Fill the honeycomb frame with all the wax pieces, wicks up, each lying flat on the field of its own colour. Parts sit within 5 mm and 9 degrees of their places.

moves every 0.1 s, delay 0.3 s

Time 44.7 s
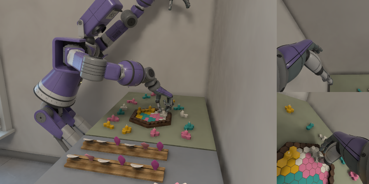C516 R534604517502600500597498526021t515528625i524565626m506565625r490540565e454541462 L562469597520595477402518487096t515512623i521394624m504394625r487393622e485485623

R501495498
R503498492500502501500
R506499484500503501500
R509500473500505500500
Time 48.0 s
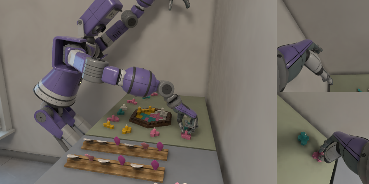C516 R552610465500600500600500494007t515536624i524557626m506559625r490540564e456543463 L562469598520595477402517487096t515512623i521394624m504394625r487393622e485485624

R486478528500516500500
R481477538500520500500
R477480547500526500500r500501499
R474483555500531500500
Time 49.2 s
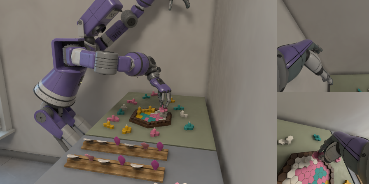C516 R530594512502600500557499418007t515536624i524557626m506559625r490541559e471538475 L562469597520595477402517487096t515512623i521394624m504394625r487393622e485485624

R497510507e507495509
R499508502e503496504
hold
hold
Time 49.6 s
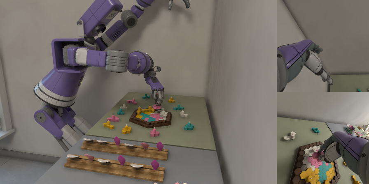C516 R525597522501600499541499409007t515536624i524557626m506559625r490541559e477535482 L562468597520595477402518487096t515512623i521394624m504394625r487393622e485485624

hold
R500502500
R500504501
R500506501500501500500
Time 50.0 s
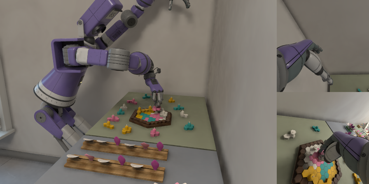C516 R525599522500600499541499409007t515536624i524557626m506559625r490541559e478535482 L562469597520595477402518487096t515512623i521394624m504394625r487393622e485485624

R500506501
R500506500
R500505500
R500506501500501499500
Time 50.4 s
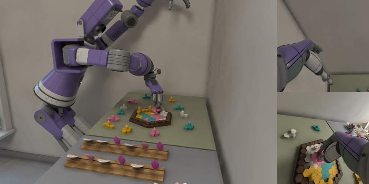C516 R525601522500600499540499408007t515536624i524557626m506559625r490541559e478536482 L562469597520595477402518487096t515512623i521394624m504394625r487393622e485485624

R500506501
R501506500
R501505500
R500506500t500506498
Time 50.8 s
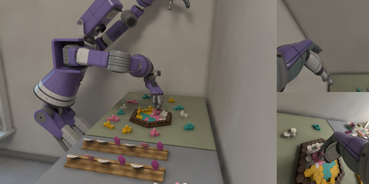C516 R525603522501600500539499408007t515536624i524557626m506559625r490541559e478537483 L562469597520595477402518487096t515512623i521394624m504394625r487393622e485485624

R500506500
R501506500
R501505501
R501504501
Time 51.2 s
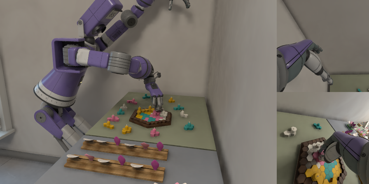C516 R525606522501600499539499408007t514536624i524557626m506560625r490541559e478539483 L562469597520595477402518487096t515512623i521394624m504394625r487393622e485485624

hold
hold
R500502500t501504499m500498499
Rt500501500i500499500m500499500
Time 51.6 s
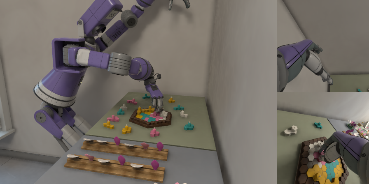C516 R526607522501600499539499408007t514536624i524556626m506559625r490541559e479540484 L562469598520595477402518487096t515512623i521394624m504394625r487393622e485485624

Rt500499500i500501500m500501500
Rt500499500i500502500m500502500
Rt500498500i500503500m500502500
Rt500497500i500503500m500503500
R500497500t500495500i500507500m500506500r500500501
R500493500t501496500m500504500r500499504
R500488499t501497500m500501501r500499505e500492500
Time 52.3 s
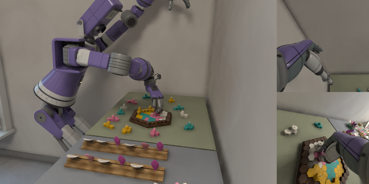C516 R526608523501600499539499408012t514533624i524559626m506562625r490541559e479540484 L562469597520595477402517487096t515512623i521394624m504394625r487393622e485485624

R500485500r500499505e500488499
R500485500500500501500m500499500e499491498
R500488498e498495497
R499491490500498501500e492494489
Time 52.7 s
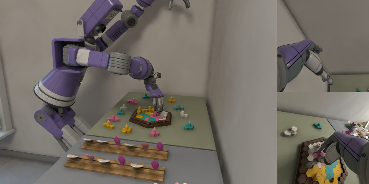C516 R526604522501600499539499408022t515529624i524565626m506566626r490540563e479537483 L562469597520595477402518487096t515512623i521394624m504394625r487393622e485485624

R497494480501495500500e485494481
R495497466501492500500r500500501e474495470
R493500455500490500500e465496464
R492500444500487500500e453496458
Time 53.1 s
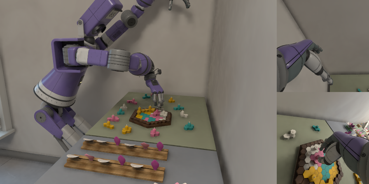C516 R525599520500600500541500409022t515528624i524565626m506565625r490540565e475535479 L562469598520595477402517487096t515512623i521394624m504394625r487393622e485485624

R491500439500485500500e445497459
R490500436500485500500
R490500440500486500500
R492505447500488500500
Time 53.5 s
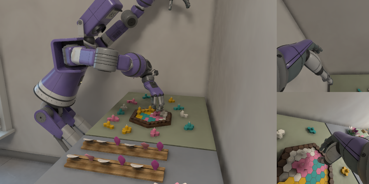C516 R522599500500600500556500417022t515528624i524565626m506565625r490540566e457533463 L562469598520595476402517487096t515512623i521394624m504394625r487393622e485485623

R494508459500490500500
R496512471499493500500
R497513482499496500500
R499511492500498500500
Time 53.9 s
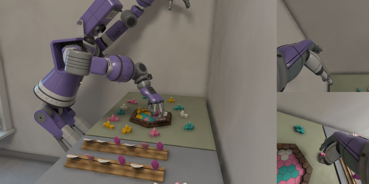C516 R518600476500600501570501429022t515528624i524565626m506565625r490540566e436535454 L562468597520595477402518487096t515512623i521394624m504394625r487393622e485485623

R500507498
hold
hold
R500500500
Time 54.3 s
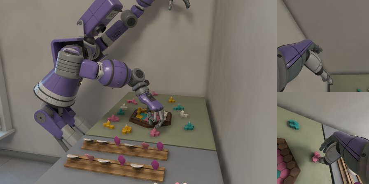C516 R517605470500600500574500433022t515528624i524565626m506565625r490540566e433537453 L562469597520595477402517487096t515512623i521394624m504394625r487393622e485485623

hold
R500501500t500503500i500495499m500497500
R500508500t500505500i500493499m500495500
R500514501t500505500i500494500m500495500
R500514501t500505500i500496500m500495500
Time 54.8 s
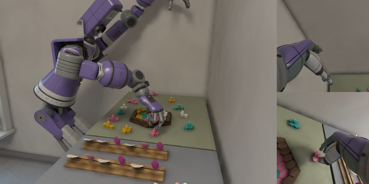C516 R517605470500600500574500433020t515529624i524564626m506564625r490540566e433537453 L562469597520595477402518487096t515512623i521394624m504394625r487393622e485485623

R500509500t500504500i500495500m500495500
R500504500t499500500i500495500m500495500
Rt500502499i500499499m500499499
Rt501508498i499499499m500498499r500501498
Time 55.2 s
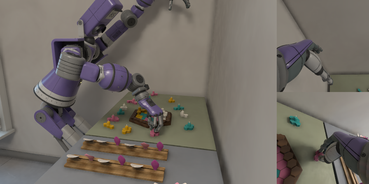C516 R517610470500600500574500433009t515534625i524557626m506558626r490540566e435538454 L562469597520595477402518487096t515512623i521394624m504394625r487393622e485485623

Rm500499499r500500497
R500497500m500498499
R500493499t500506498i499498499r500500497
R500488499i499497499m500496498r500500497
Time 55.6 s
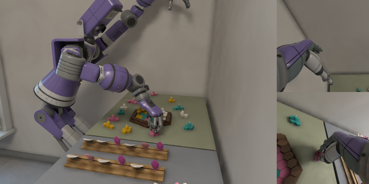C516 R517610470500600500574500433008t515535624i524557625m506558625r490540565e435538454 L562469598520595477402518487096t515512623i521394624m504394625r487393622e485485623

R501485501e498493499
R502484508r500501498
R504486517
R506490527500501500500
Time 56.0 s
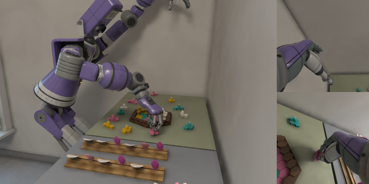C516 R517607470500600500574500433008t515535624i523557625m506558625r490540561e434538453 L562469597520595477402517487096t515512623i521394624m504394625r487393622e485485623

R508494535500502500500
R510497544500502500500
R511499550500502500500e543496519
R511500553500502500500
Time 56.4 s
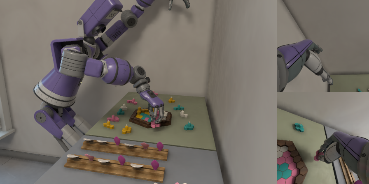C516 R520602480500600500573500432008t515535624i523557625m507558625r490541560e440535455 L562469597520595477402518487096t515512623i521394624m504394625r487393622e485485624

R511500548500502500500
R509501540500502500500
R507502532500502500500
R505503523
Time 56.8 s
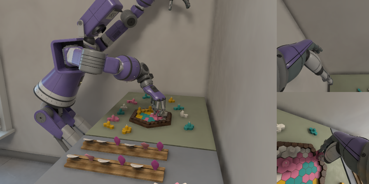C516 R525601501500600500571500430008t515535624i523557625m507558625r490541560e458534463 L562469598520595477402517487096t515512623i521394624m504394625r487393622e485485623

R503503514
Re506497506
hold
R500500500
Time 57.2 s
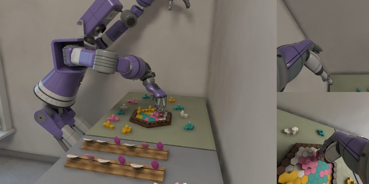C516 R527602512500600500570500428008t515535624i523557625m507558625r490541560e466536470 L562469598520595477402517487096t515512623i521394624m504394625r487393622e485485623

hold
R500500500
hold
R501501501500500499500
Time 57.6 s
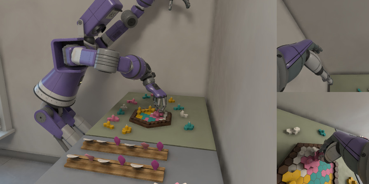C516 R527603512500600500570500428008t515535624i523557625m507558625r490541560e467535470 L562469597520595477402517487096t515512623i521394624m504394625r487393622e485485624

R501503501
R500506500
R500506500
R500506500
R500506501
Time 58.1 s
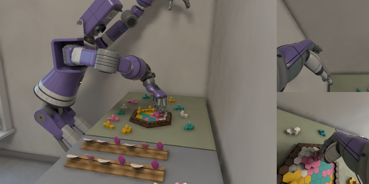C516 R527604512501600500570499428008t515535624i523557625m507558625r490541560e467536470 L562469598520595477402517487096t515512623i521394624m504394625r487393622e485485624

R500505501
R500504501
hold
R500501500
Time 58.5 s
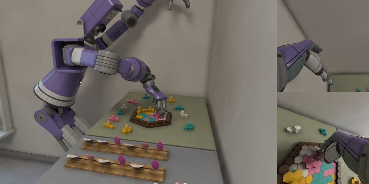C516 R527606512501600500570499429008t515535624i523557625m507558625r490541560e467537471 L562469597520595477402518487096t515512623i521394624m504394625r487393622e485485624

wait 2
R500501500t500503500i500499500m500499500
Rt500501500i500501500m500499500
Rt500499500m500501500
R500502500t500498500i500502500m500502500
Rt500498500i500502500m500503500
R500500500t500497500i500503500m500503500
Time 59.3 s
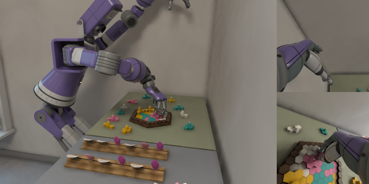C516 R527607512501600500570499428009t515534625i524558625m507558625r490541560e467537471 L562468597520595477402518487096t515512623i521394624m504394625r487393622e485485624

R500496500t500496500i500506500m500505500r500499502
R500493500r500499504
R500489500r500499505
R501486500
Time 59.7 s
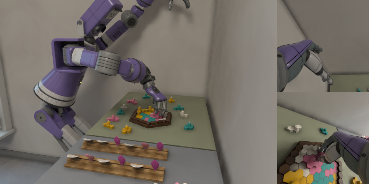C516 R527607513501600500570499428017t515530625i524562625m507562625r490541560e467537471 L562469597520595477402517487096t515512623i521394624m504394625r487393622e485485624

R501485500
R501488501r500500501
R508491504500503501500
R518494508500507501500
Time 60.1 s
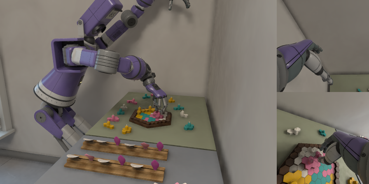C516 R527602512501600500570499428021t515529625i524565625m507565625r490540565e467535470 L562469597520595477402518487096t515512623i521394624m504394625r487393622e485485624

R530497513500512501500e527498528
R539499517500516500500e534499540
R548500520500518500500
R550501521500519500500
